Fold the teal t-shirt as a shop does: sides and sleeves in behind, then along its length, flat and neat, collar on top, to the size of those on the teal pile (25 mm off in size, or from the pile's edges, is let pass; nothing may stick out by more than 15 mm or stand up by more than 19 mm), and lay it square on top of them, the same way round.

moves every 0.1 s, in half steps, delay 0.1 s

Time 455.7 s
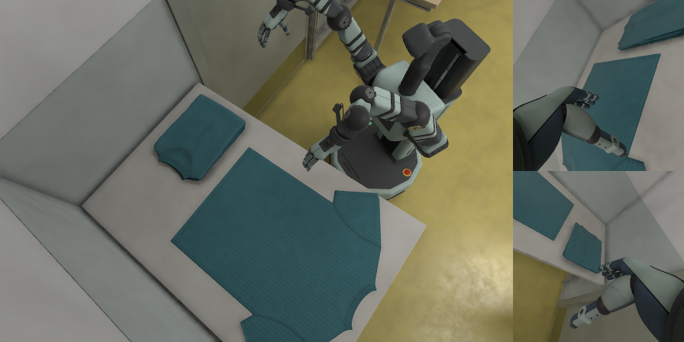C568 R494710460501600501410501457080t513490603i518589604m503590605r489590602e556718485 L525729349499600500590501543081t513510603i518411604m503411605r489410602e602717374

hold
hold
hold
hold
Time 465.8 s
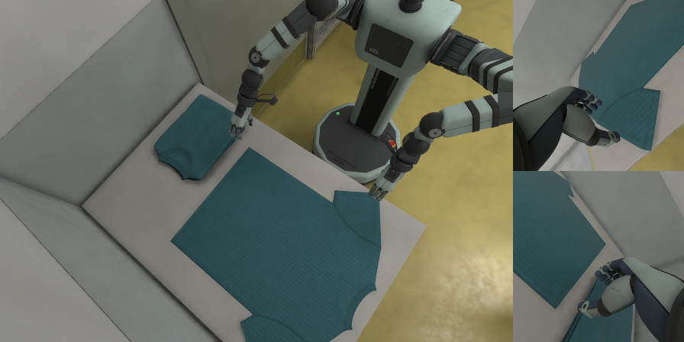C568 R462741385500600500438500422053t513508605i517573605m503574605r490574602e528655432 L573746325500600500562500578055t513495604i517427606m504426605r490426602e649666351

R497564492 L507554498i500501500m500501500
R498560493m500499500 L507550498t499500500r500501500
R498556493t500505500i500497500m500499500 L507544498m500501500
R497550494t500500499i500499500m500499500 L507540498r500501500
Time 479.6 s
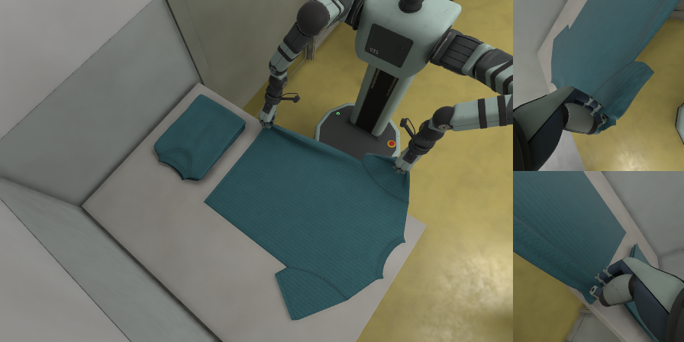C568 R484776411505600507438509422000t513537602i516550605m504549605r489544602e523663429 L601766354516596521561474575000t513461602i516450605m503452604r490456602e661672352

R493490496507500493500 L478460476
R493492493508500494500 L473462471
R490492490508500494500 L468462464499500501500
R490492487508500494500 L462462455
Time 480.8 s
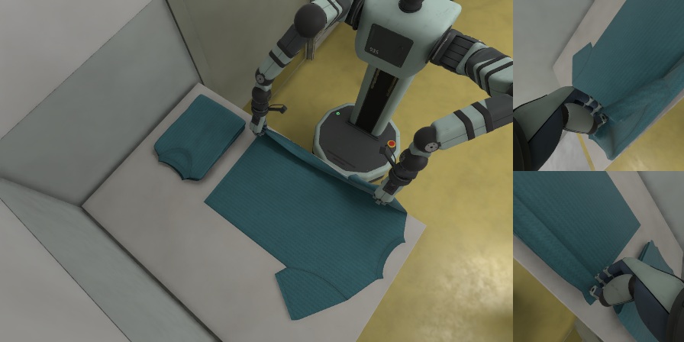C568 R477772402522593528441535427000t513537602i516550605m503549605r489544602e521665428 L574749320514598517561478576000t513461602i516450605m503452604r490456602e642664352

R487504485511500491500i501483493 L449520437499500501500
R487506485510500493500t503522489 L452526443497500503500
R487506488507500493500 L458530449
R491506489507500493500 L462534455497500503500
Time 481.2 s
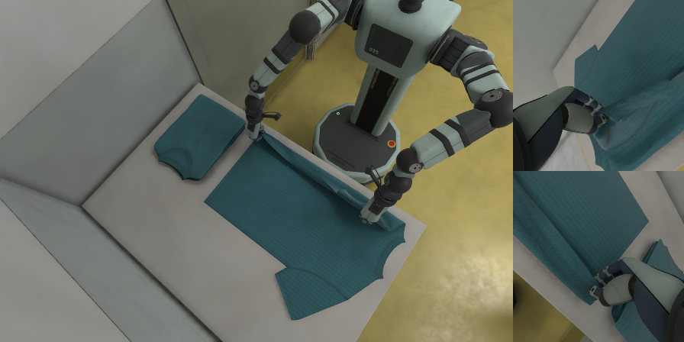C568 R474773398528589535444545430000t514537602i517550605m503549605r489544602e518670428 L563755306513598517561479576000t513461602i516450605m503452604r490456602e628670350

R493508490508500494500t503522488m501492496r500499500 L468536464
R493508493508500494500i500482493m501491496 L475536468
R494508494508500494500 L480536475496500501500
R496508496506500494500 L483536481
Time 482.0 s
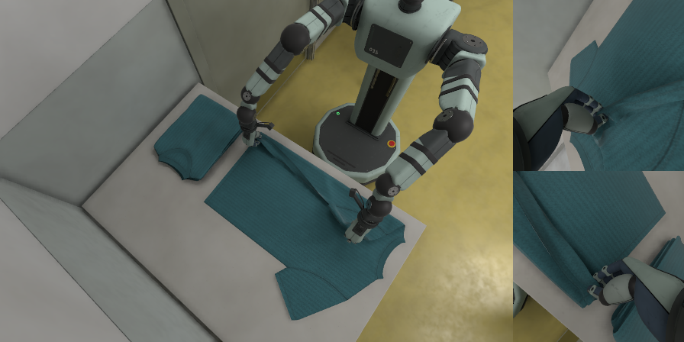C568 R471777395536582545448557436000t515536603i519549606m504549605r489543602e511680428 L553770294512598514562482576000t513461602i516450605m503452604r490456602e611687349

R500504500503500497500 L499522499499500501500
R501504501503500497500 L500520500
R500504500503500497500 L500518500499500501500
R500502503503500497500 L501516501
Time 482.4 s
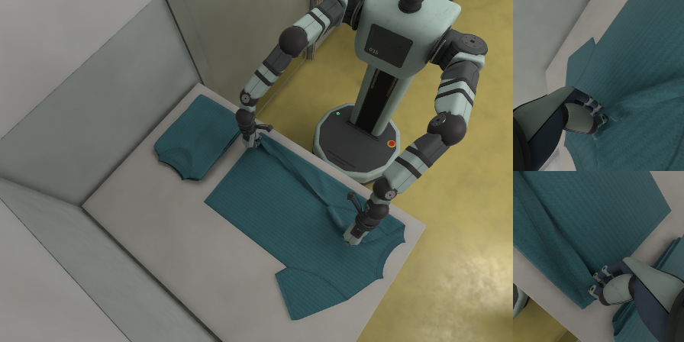C568 R471778395538580547450560438000t515536603i519549606m504549605r489543602e510683428 L552776293511598514562482576000t513461602i516450605m503452604r490456602e609692349

R501502501 L501514504
R503500503501500499500 L503508503
hold
R501498501
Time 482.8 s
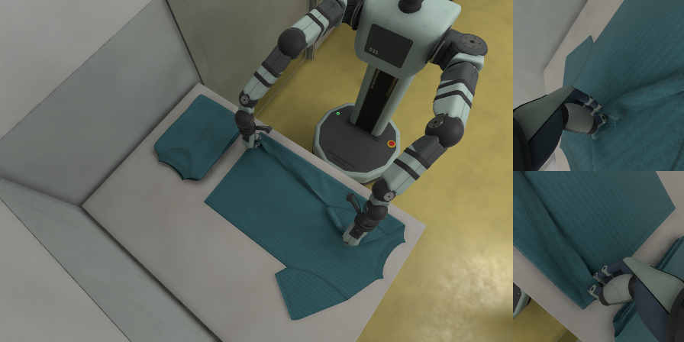C568 R471779395539579548451562439000t515536603i519549606m504549605r489543602e509685429 L552778292511599513562483576000t513461602i516450605m503452604r490456602e608695349

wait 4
L503498503
hold
hold
R501500501t501521489i498484493m500492496 L501502501t502483491i500516494
R501502501t500511495i498490496m500495498r500503500 L500508503t501493497i501510497m501503499r500497500
R501502501t498495501i498501499m500502500r500509500 L500508503t500509502i501500500m500496501r500493500
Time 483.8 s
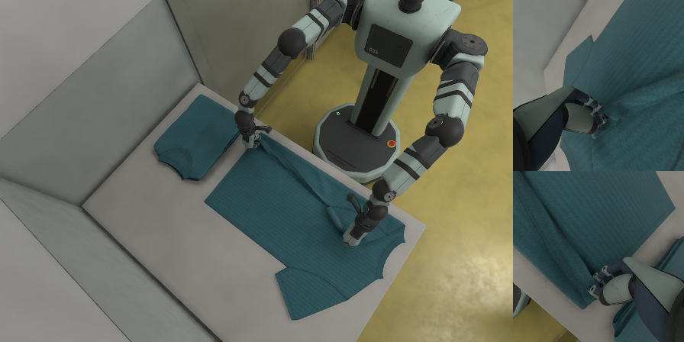C568 R471779395539579548451562439000t515536603i520549606m504549605r489543602e508686429 L552779292510599513562483577000t513461602i516450605m503452604r490456602e608695349

R500502500t497493501i498500499m500501500r500506500 L500504500t499510503m500498501r500494500
Rt498489502i499504500m500504500r500507500 L501502501t499514503i501496500m500494501r500493500
Rt498486501i499508500m500507500r500507500 Lt499514501i501492500m500492500r500492500
Rt500488500i500510500m500510500r500508500 Lt500512500i500490500m500490500r500492500
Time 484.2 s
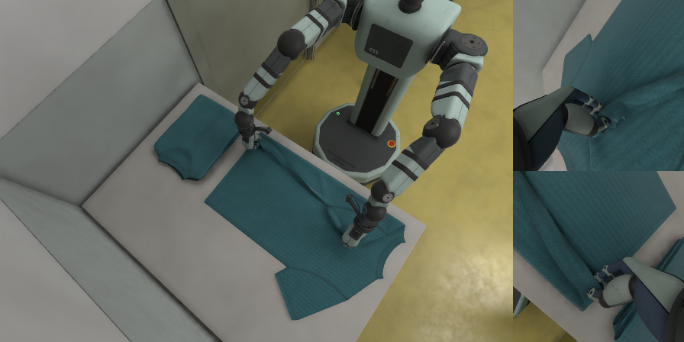C568 R470779394539579548451562439007t513530604i518550605m503550605r489550602e508687429 L551780292511599513562483576009t513471604i517449605m503449605r490449602e607697349

Ri500508500m500508500r500508500 Lr500492500
Rm500505500r500506500
Rt500498500
hold
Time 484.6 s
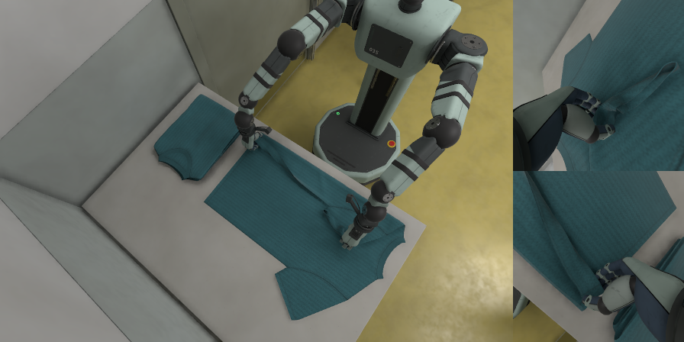C568 R470779394539579548451562439029t513519604i518560605m503560605r489560602e508687429 L552780292511599513562483576030t513482604i517440605m503440605r490440602e607697349

hold
hold
R503498503
hold
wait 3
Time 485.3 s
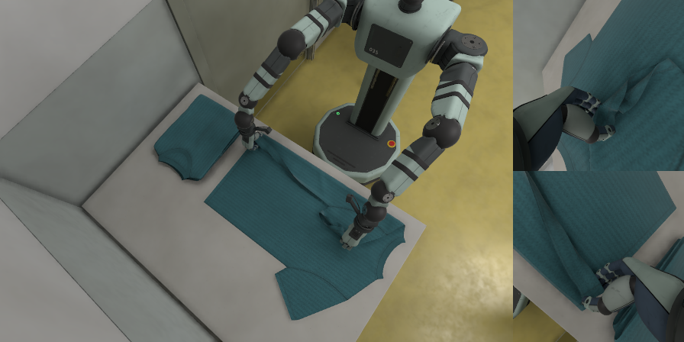C568 R470779394539579548451562439031t513517604i518561605m503561605r489561602e508686429 L552780292511599513562483577031t512483604i517439605m503439605r490439602e607697349

hold
R504498501
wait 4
R494494494501498501500i500501500m500501500r500501500 L496494496i500499500m500499500r500499500
R487490488t500499500i500502500m500502500r500502500 L490490487t500501500i500498500m500498500r500498500
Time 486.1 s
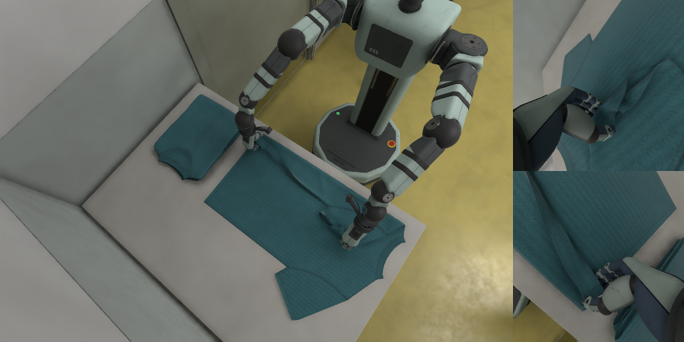C568 R471779394539579548451562439031t513517604i518561605m503561605r489561602e508686428 L552780292511599513562483577031t512483604i517439605m503439605r490439602e607697349

R484488485 L487488485501500499500
R483484483t500498500i500502500m500502500r500502500 L487482485t500502500
R484482482 L490478490i500499500m500499500r500499500
R483478481499500501500t500498500i500502500m500502500r500502500 L494474494m500499500r500499500
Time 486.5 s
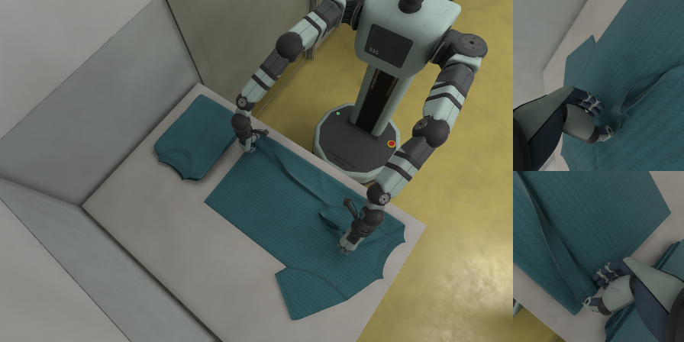C568 R467777390538578549451562439033t512516604i518563605m503563605r489563602e506690429 L549778288511598514562482576033t512483604i517437605m503437605r490437602e601702352

R483472481497500503500t500497500i500503500m500502500r500502500 L499468499t500503500i500497500m500497500r500497500
R483466478496500504500i500502500 L500460500501498499500t500502500i500499500m500499500r500499500
R481460476492500506500t500496500i500504500m500504500r500504500 L501452501t500505500i500496500m500496500r500496500
R483456478490500507500t500498500i500501500m500502500r500502500 L500446506501500499500t500501500i500499500m500499500r500499500e485494510
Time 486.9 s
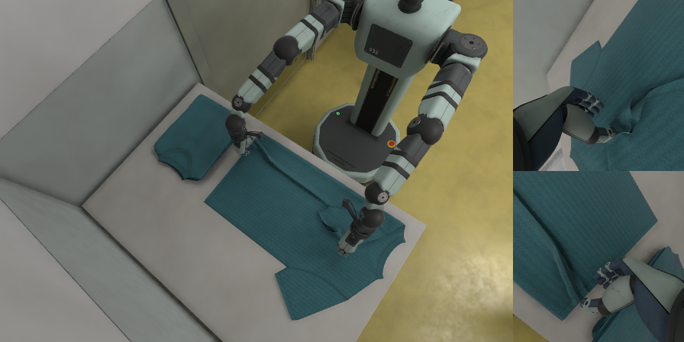C568 R462771385537580548450560438039t512514604i518565605m503565605r489565602e504695431 L547771286512598515561481577038t512486604i517435605m503435605r490435602e598702354

R488450483489500509500t500496500i500504500m500504500r500504500 L503440503501500499500t500504500i500496500m500496500r500496500e486494512
R494448489487500510500t500499500i500501500m500501500r500501500 L503442506503500497500t500501500i500499500m500499500r500499500e486492509
R500446494487500510500t500497500i500503500m500503500r500503500 L506444508503500497500t500504500i500496500m500496500r500496500e492484506
R506448500489500509500t500499500i500501500m500501500r500501500 L507446513t500501500i500499500m500499500r500499500e494478503
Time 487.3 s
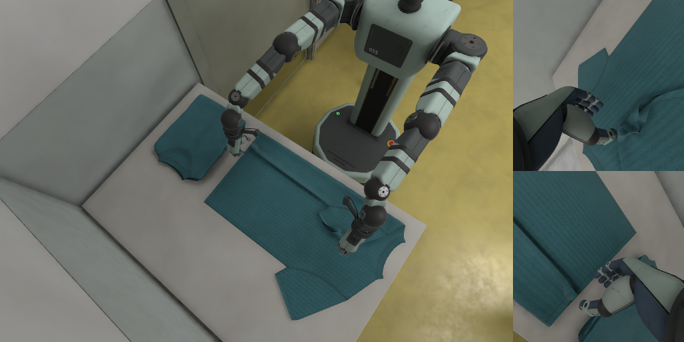C568 R458761380532586541446551433045t512510604i518568605m503569605r489569602e505690431 L546759286513598516561479576044t512489604i517432605m503432605r490432602e596698356

R507450504489500509500t500498500i500502500m500502500r500502500 L512450517501500499500t501502500i500497500m500498500r500498500e501468501
R509450503487500510500 L515454522503500497500e510456501
R507454501489500509500 L516458527503500497500i500499500r500499500
R507456501489500509500 L518462528t500501500m500499500r500499500
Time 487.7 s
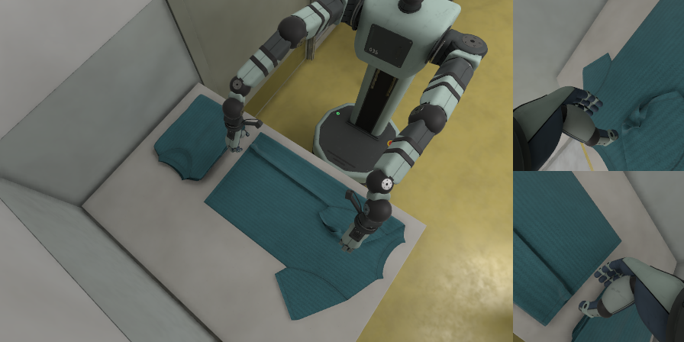C568 R459751379525591533443541429048t512509604i518570605m503570605r489571602e510675432 L547749288515597518561477576048t513491604i518430605m503430605r490430602e597689356

R507462501490500507500 L516466527501500499500
R507466501492500506500 L515470525
R504472501492500506500 L513476524503500497500
R504474501493500507500 L512480522
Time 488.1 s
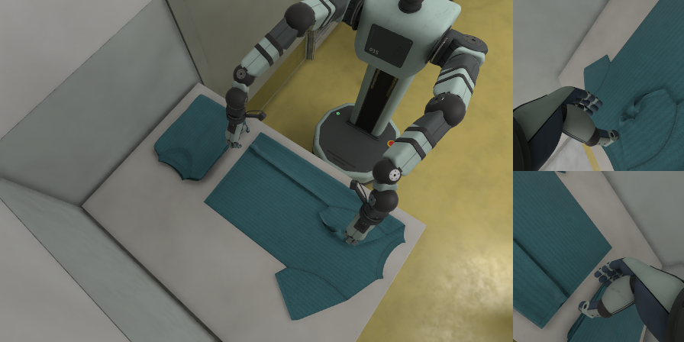C568 R460742379520595526441532426049t512509604i518570605m503571605r489571602e514666433 L550741293516597519561476576049t513491604i518430605m503430605r490429602e604678355

R504476501494500506500 L512482520
R504480501494500503500 L512484517
R504488501 L507490513
R503494503499500501500
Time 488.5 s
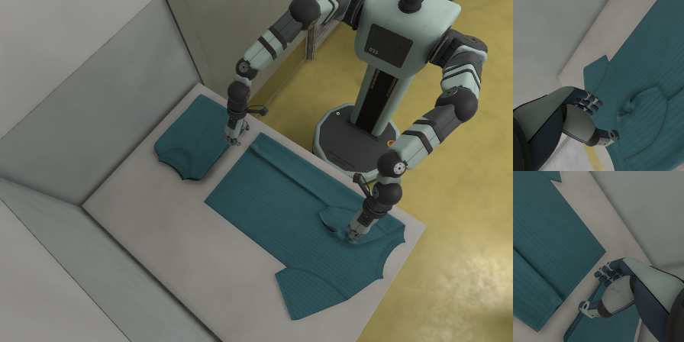C568 R460738379516596521440526425049t512509604i518570605m503571605r489571602e517662434 L552737297517597520560474575049t513492604i518430605m503430605r490429602e608672355

hold
hold
hold
hold
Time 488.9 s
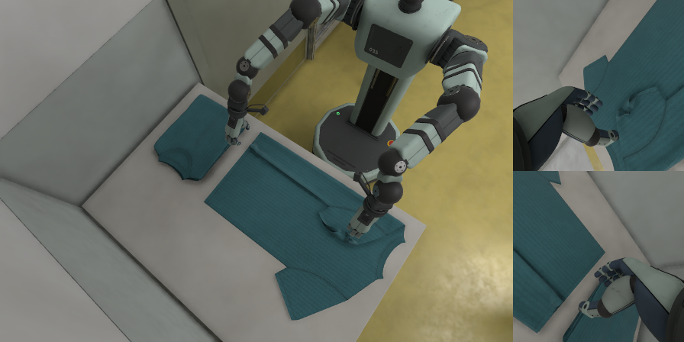C568 R460737378516597520439526425049t512509604i518570605m503571605r489571602e518661434 L552737297517597520560474575049t513492604i518430605m503430605r490429602e608672355

L507508507499500501500
L509516511497500503500
L510520513496500504500
L512524514494500506500
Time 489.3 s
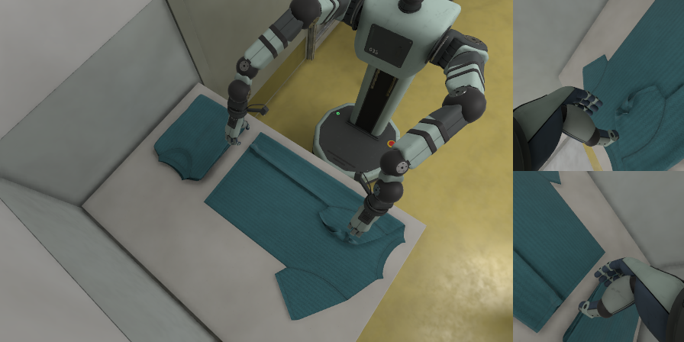C568 R460737379516597520439526425049t512509604i518570605m503571605r489571602e518661434 L553740299515597518561476576049t513492604i518430605m503430605r490429602e611672354

L512530517494500506500
L512536517493500507500
L513542518492500506500
L515548520492500506500
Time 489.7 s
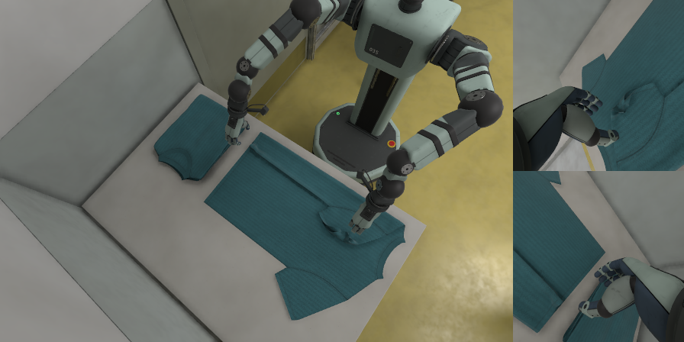C568 R460737379516597520439526425049t512509604i518570605m503571605r489571602e518661434 L555747301511598514562483577049t513492604i518430605m503430605r490429602e619672351

L512554520492500509500
L512558517492500509500e525532483
L510560515493500507500e518536484
L510560513492500506500e512536487
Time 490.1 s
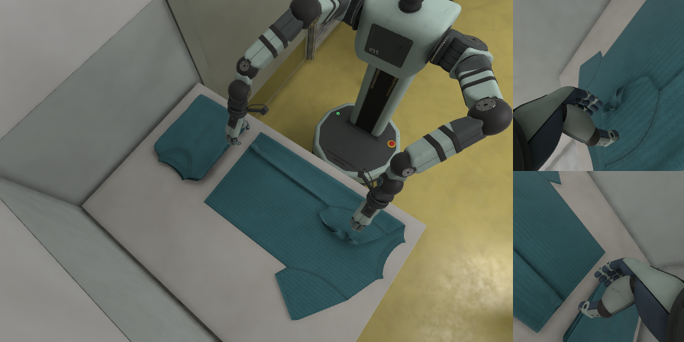C568 R460737379516597520439526425049t512509604i518570605m503571605r489571602e518661434 L558760305506600507562491578049t513492604i518430605m503430605r490429602e626676348

L509558511492500506500
L506556508494500506500
L504552507496500504500
L503548506494500503500
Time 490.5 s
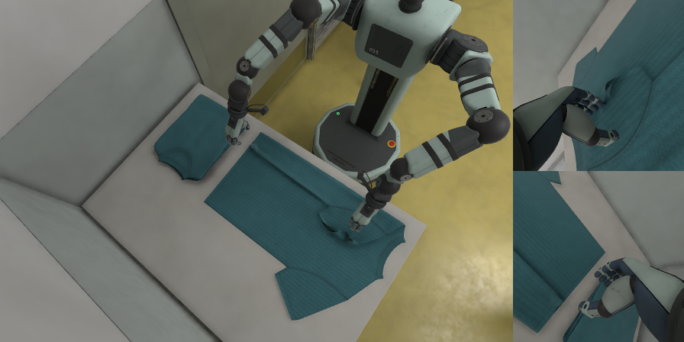C568 R460737379516597520439526425049t512509604i518570605m503571605r489571602e518661434 L559773306501600503562497578049t513492604i518430605m503430605r490429602e628683345

L499536501
L496524496499500501500
L491516489
L486510483
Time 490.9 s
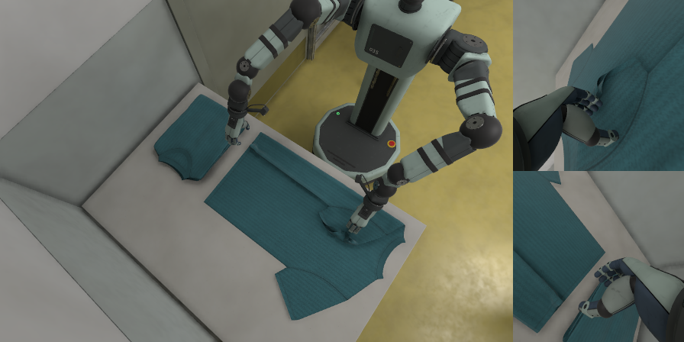C568 R460737378515597520439526425049t512509604i518570605m503571605r489571602e518661434 L558780305500600501562499578049t513492604i518430605m503430605r490429602e627688344

L483504481
L483500481
L485498480
L485498480
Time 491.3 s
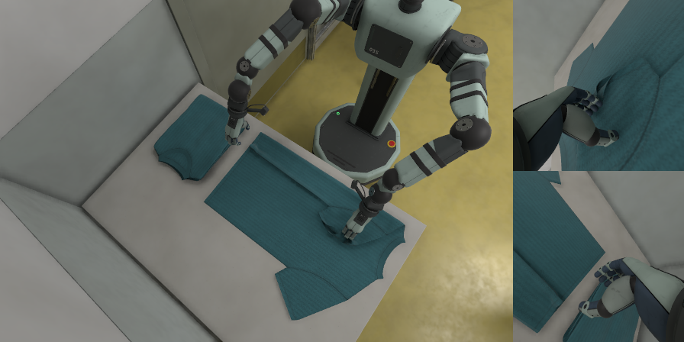C568 R460737378515597520439526425049t512509604i518570605m503571605r489571602e518661434 L554781300500600500562499578049t513492604i518430605m503430605r490429602e622691345

L485498480
L485498480
L485498480
L485498480
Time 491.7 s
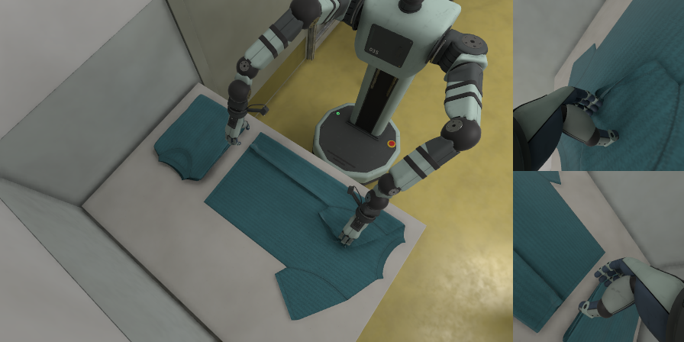C568 R460737378515597520439526425049t512509604i518570605m503571605r489571602e518661434 L551781296500600501562499578049t513492604i518430605m503430605r490429602e617694346

L484498482
L485498480
L485498480
L485500480
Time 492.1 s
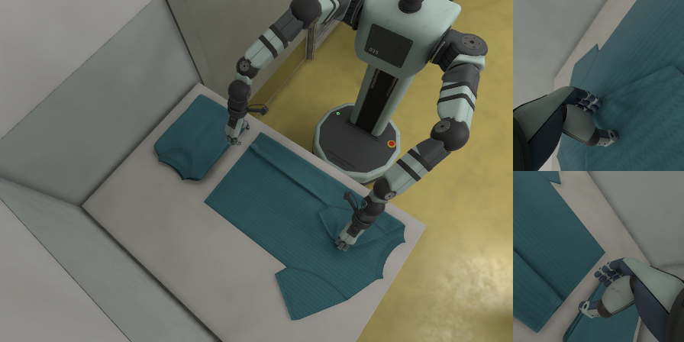C568 R460737379515597520439526425049t512509604i518570605m503571605r489571602e518661434 L547781291500600500562499578049t513492604i518430605m503430605r490429602e612697347

L485498480
L487498482
L485498480
L486496483499500501500
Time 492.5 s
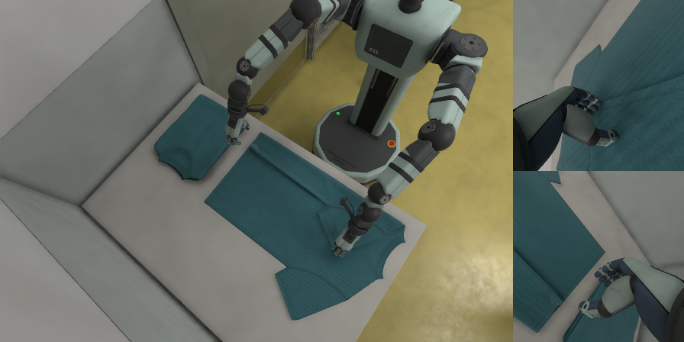C568 R460737379515597520439526425049t512509604i518570605m503571605r489571602e518661434 L544782286500600501563499578049t513492604i518430605m503430605r490429602e606702350

L488486489496500504500
L493472490492500506500
L497456494493500504500
L503446503497500503500
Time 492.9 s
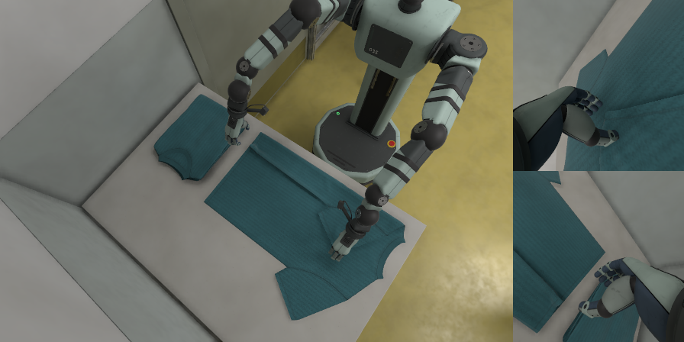C568 R460737378516597520439526425049t512509604i518570605m503571605r489571602e518661434 L541778282498600497563504578049t513492604i518430605m503430605r490429602e603705352

L510436510
L513434515
L512444514
L510462513
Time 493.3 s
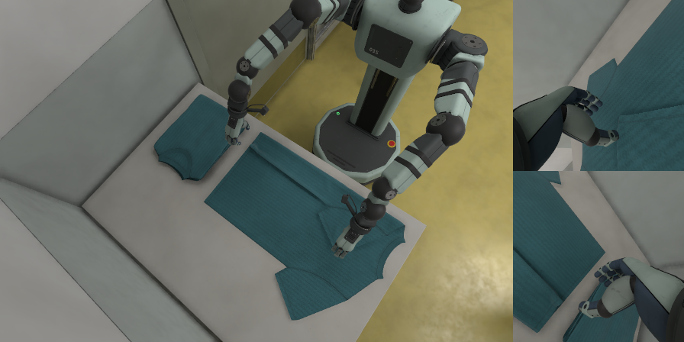C568 R460737379516597520439526425049t512509604i518570605m503571605r489571602e518661434 L542764284496600496563505578049t513492604i518430605m503430605r490429602e608693349

L506480508e506498497
Le500506500
R501500501
hold
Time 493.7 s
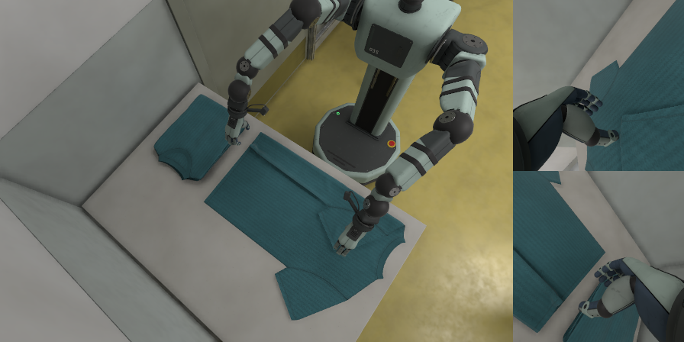C568 R460737378516597520439526425049t512509604i518570605m503571605r489571602e518661434 L543761285496600496563505578049t513492604i518430605m503430605r490429602e611689349

L501496504
B504500500
B511500500
B519500500
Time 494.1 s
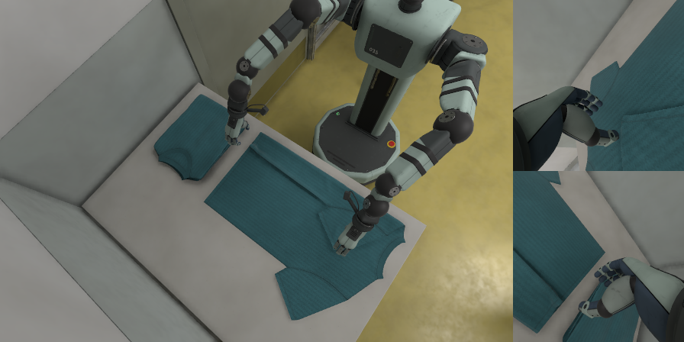C568 R460737378515597520439525425049t512509604i518570605m503571605r489571602e517661433 L542760284496600496563505578049t513492604i518430605m503430605r490429602e611689348

B526499500
B533499500
B538499500
B542499500
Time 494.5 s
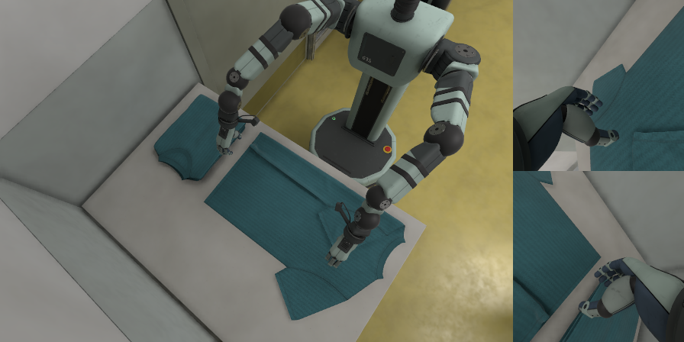C568 R451737368516597520439526425049t512509604i518570605m503571605r489571602e510662425 L534761275497600496563505578049t513492604i518430605m503430605r490429602e603689340

B545499500
B548499500
B548499500
B547499500
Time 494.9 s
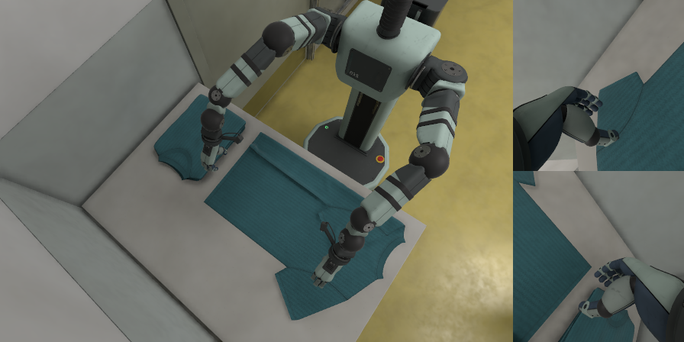C568 R438737353515597520439526425049t512509604i518570605m503571605r489571602e498661410 L521761259496600496563505578049t513492604i518430605m503430605r490429602e591689325

B545499500
B541499500
B536499500
B530499500
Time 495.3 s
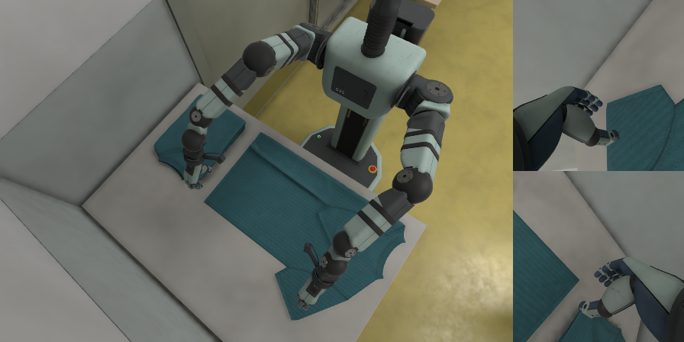C568 R426737338516597520439526425049t512509604i518570605m503571605r489571602e485661395 L508761244497600497563505578049t513492604i518430605m503430605r490429602e578688310

B524499500
B517500500
B510500500
hold
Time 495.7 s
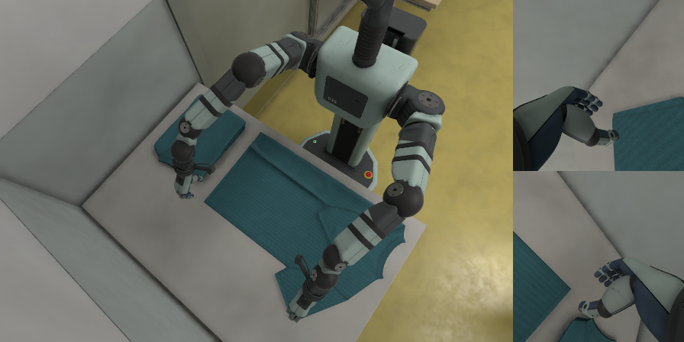C568 R419737331516597520439526425049t512509604i518570605m503571605r489571602e478660386 L502761237497600497563505578049t513492604i518430605m503430605r490429602e571688301

hold
hold
hold
hold
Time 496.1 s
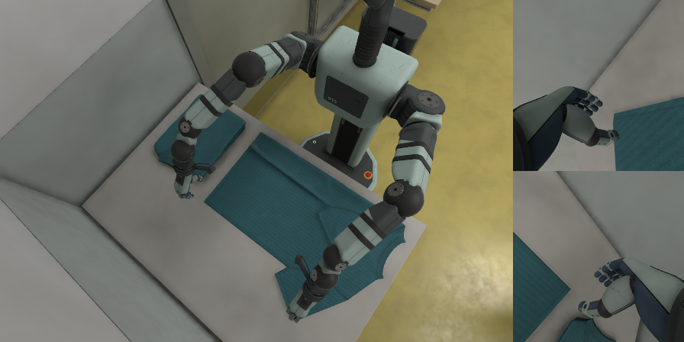C568 R420737331515597520439525425049t512509604i518570605m503571605r489571602e477661386 L502760237496600496563505578049t513492604i518430605m503430605r490429602e570688301

hold
hold
hold
hold
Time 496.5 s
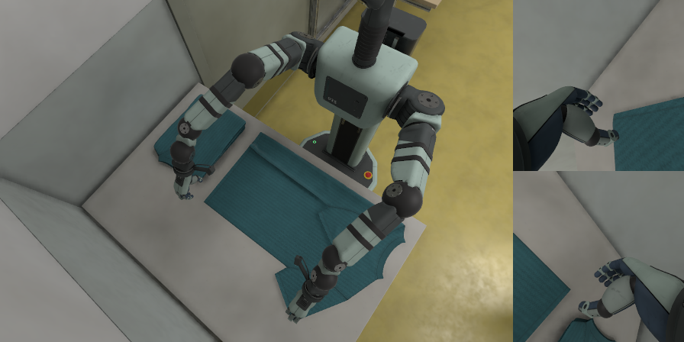C568 R419737330516597520439526425049t512509604i518570605m503571605r489571602e477661386 L502761237497600496563505578049t513492604i518430605m503430605r490429602e570689301

hold
R503510503499500501500 L501504501
R504520507496500501500 L501508501501500499500
R507526510494500503500 L503510500
